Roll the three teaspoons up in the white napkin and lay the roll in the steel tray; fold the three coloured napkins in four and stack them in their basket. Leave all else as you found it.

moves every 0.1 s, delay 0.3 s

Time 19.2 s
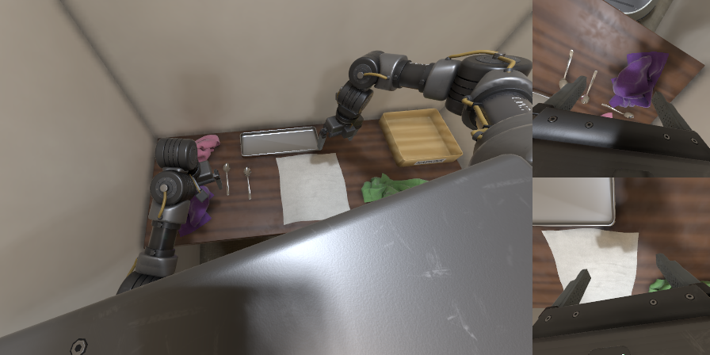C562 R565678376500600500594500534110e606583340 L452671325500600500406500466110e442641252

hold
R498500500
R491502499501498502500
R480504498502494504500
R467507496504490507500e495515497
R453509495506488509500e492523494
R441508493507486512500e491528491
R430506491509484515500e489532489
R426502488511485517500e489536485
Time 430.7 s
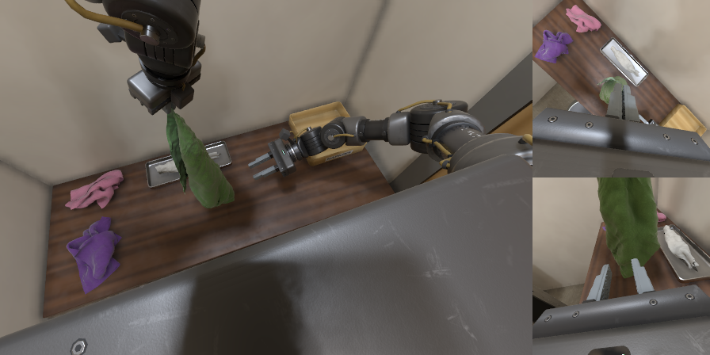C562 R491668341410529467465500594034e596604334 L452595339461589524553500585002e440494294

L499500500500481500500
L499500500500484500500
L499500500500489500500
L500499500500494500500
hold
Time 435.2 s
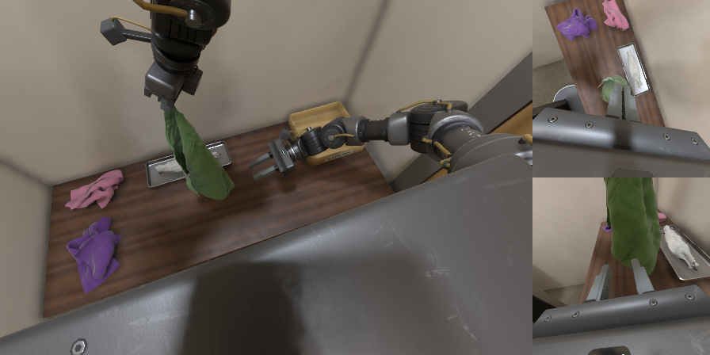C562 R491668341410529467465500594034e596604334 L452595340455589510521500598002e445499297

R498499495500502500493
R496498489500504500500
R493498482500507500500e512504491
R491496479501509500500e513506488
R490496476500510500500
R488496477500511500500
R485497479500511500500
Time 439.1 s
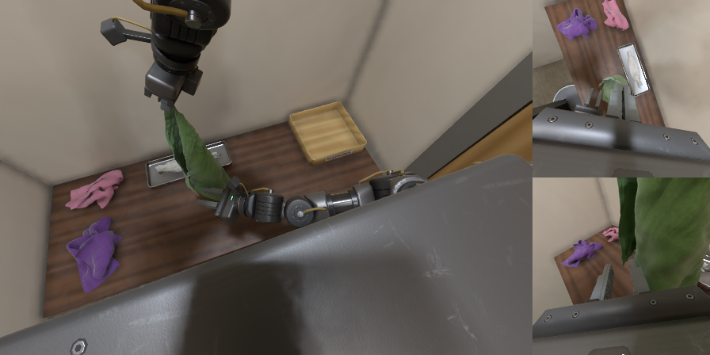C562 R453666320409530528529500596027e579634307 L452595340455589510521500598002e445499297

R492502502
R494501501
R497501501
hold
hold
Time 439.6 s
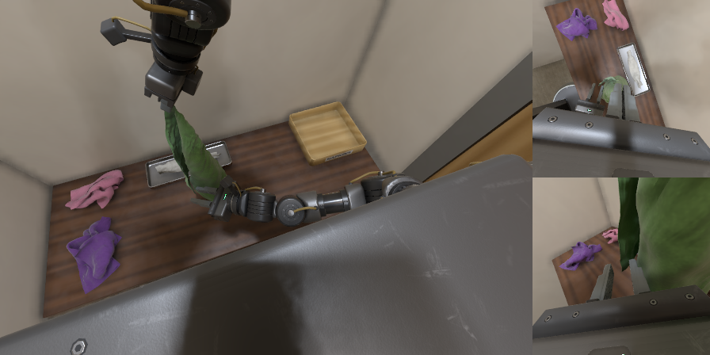C562 R449667321408529528529500596027e574635307 L452595340455589510521500598002e445499297

hold
hold
hold
R500500500500502500494
R500500500500505500500
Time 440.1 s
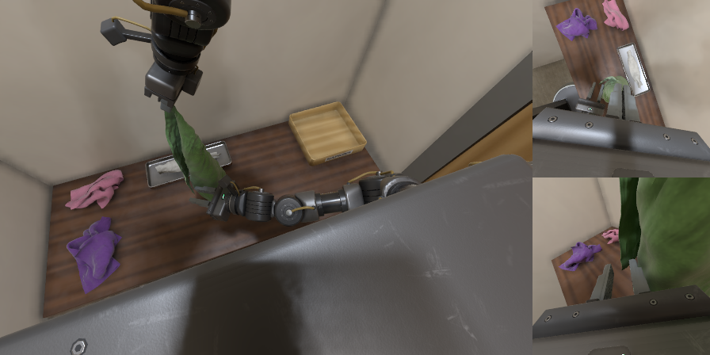C562 R448667321408529528529500596027e574635307 L452595340455589510521500598002e445499297

R500500499500508500500
R500500500500510500500
R500499500500511500500e491510483
R500500500500511499500
R500499499500511499500
R500499501500512500500
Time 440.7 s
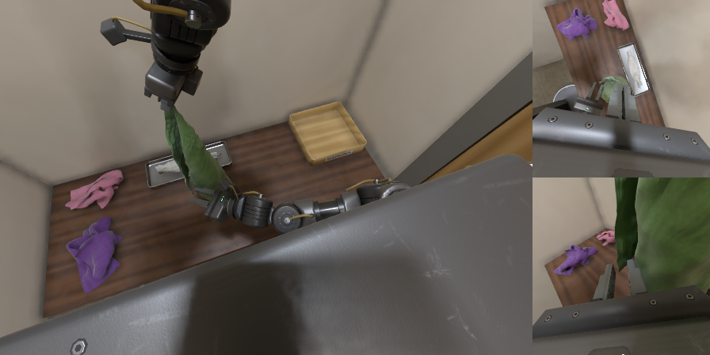C562 R448667322412529538540500592021e571639300 L452595340455589509521500598002e445500297

R500500500500512500500
R500500500500511500500
R501500500500509500500
R501500500500507500500
hold
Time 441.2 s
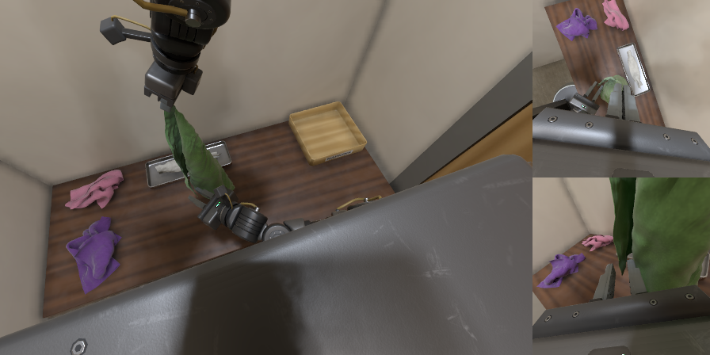C562 R448667322422530555557500582021e564643289 L452595340455589509521500598002e445499297

hold
hold
hold
hold
hold
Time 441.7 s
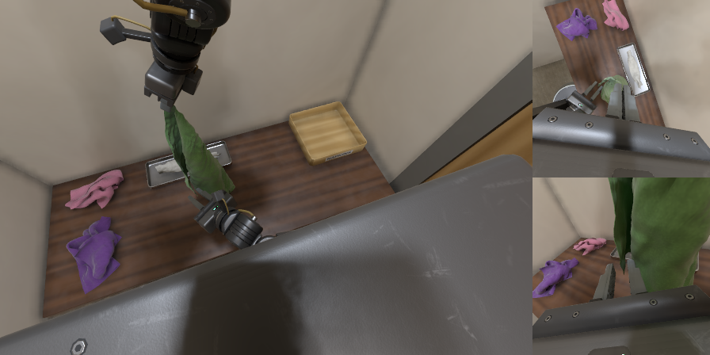C562 R448667322426530561563500577021e562644285 L452595340455589510521500598002e445499297

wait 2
R499500501500500500493
R498501502
R497501502
R497501502500500500494
hold
R499500500500500500497
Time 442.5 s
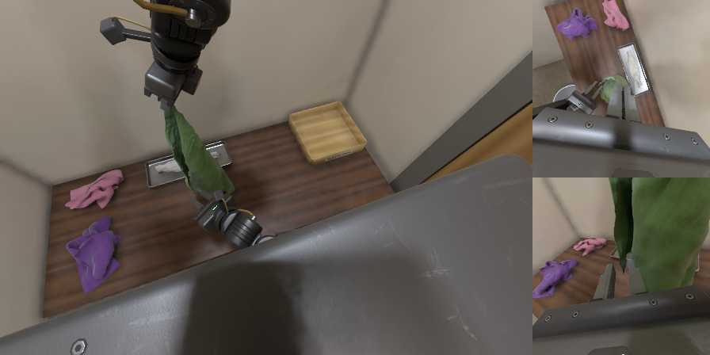C562 R448667322426530561564500577014e561644286 L452595340455589510521500598002e445499297

hold
R500500500500500500497
hold
hold
R500500500500500500504
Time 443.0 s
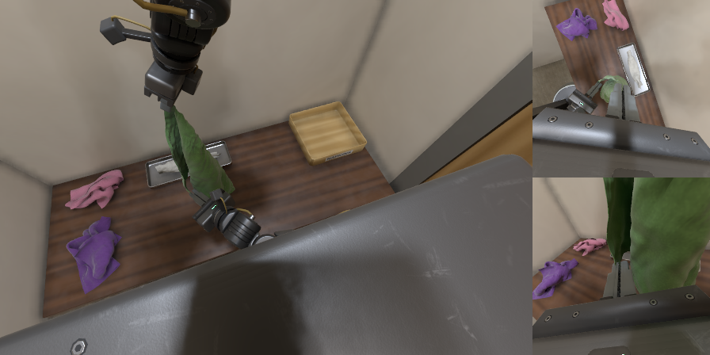C562 R447667323426530561564500577001e561644286 L452595340455589510521500598002e445499297

hold
hold
hold
hold
R504500501500499498500 L499499498500497498500
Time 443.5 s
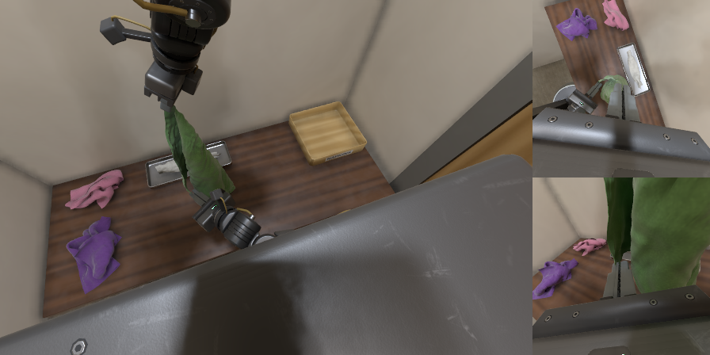C562 R447667323426530561564500577002e561644286 L452595340455589510521500598002e445499297

R509499502499497496500 L498499497499493497500
R514498504497494494500 L496499495498488496500
R518497505496493493500 L496499494497486495500
R520496506496492492500 L496498493497484494500
R520496505496492492500e527485531 L496498493497484494500e486501500
R520494506496491491500e526482534 L495499492497484494500e485501500
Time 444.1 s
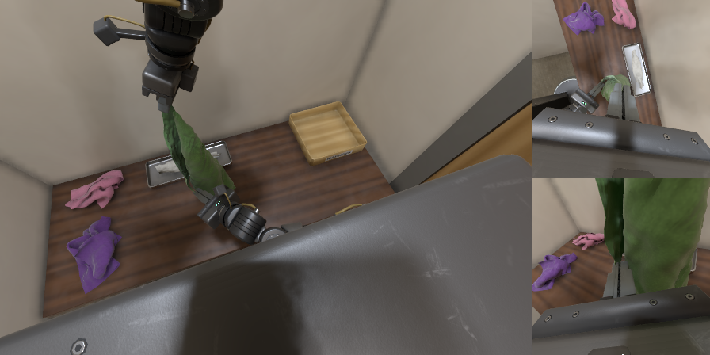C562 R452666324425537555558498581002e568642292 L450594338460591501507502600002e441500298

R520494505496491491500e526480533 L495499491497484494500e483502500
R520494505496492491500e524479531 L496500491497484494500e483500499
R520493505496492492500 L496500492497484494500e485498497
R520492504496492492500 L496500492497484494500e482499497
R521491504496491491500 L495500491497484494500
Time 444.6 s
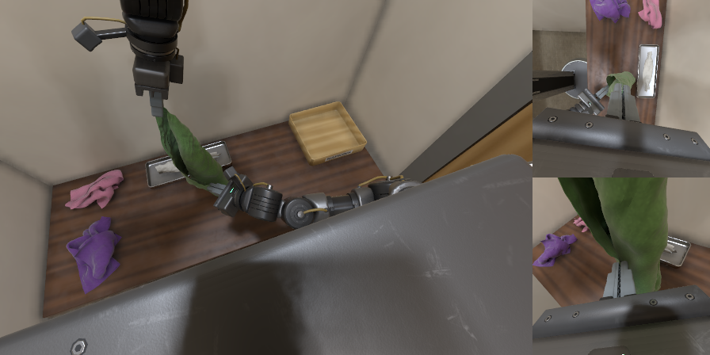C562 R463664327425552541546496589002e581634307 L448594334471595487480507598002e433501298

R521490504495491491500 L496501490497484494500
R521489505495491491500 L495501490497484494500
R522488504495492491500 L495501490497484493500
R522486504496492491500 L495502489497484494500
R521485503495491491500 L496502488497484494500
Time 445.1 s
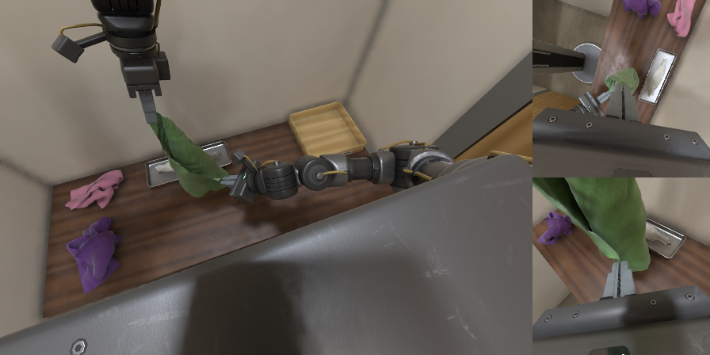C562 R474659329429565526532497595002e589619324 L446594329487596476454516587002e422502297

R520485502495491491500 L496502488497484494500
R520485502495491491500 L496502489497484494500
R519485502495492491500 L496503489497484494500
R518484501495492491500 L497504489497484493500
R517483500495491491500 L497505488497484493500
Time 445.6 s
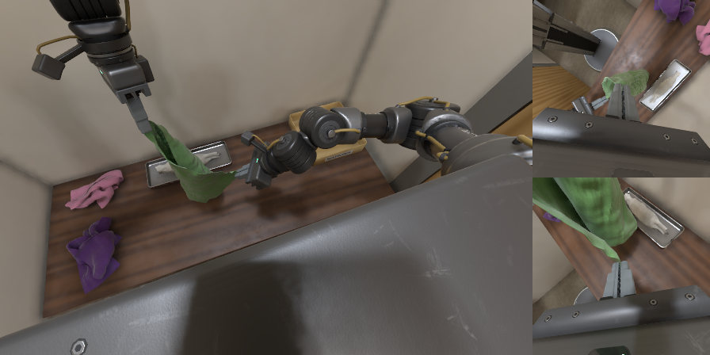C562 R485651331437576512518500598002e590602338 L444595324505595470434526570002e406507295

R518482500496491490500 L497507487497484494500e467515488
R517482499496491491500 L497510487497484494500
R517481498495492491500 L497512487497484494500
R517481498495492491500 L498513487497484494500
R515481498495492491500e493466513 L498513488497484494500e468529485
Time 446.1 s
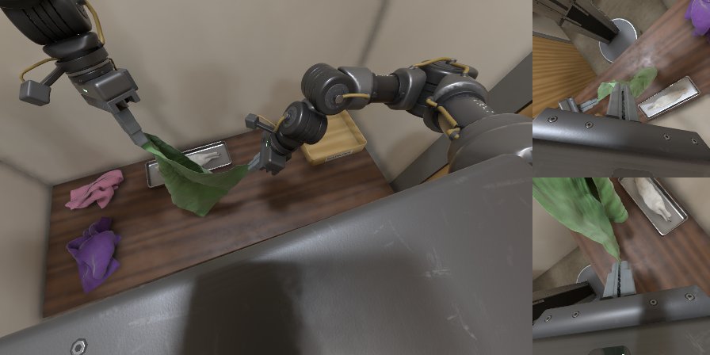C562 R495642331450587496502506600002e589586347 L442600317526592469419538545002e389516290

R513482497495491491500e492462513 L499513489497484494500
R510483496496491491500e489462512 L499513489498484494500
R508484495496492491500e487465510 L500513490498484494500
R508485495496492491500e486467508 L500513490497484493500
R507486495495492492500e485466507 L501512491497484493500
